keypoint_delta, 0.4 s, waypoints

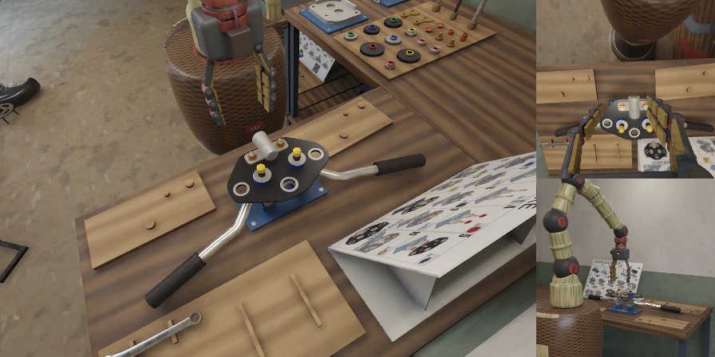R -73 355 416, -1 100 0, 88 1 47, 84. Camera 1422, -6 82 57, 100 7 0

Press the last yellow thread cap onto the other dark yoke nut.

R532477490470501486534499519
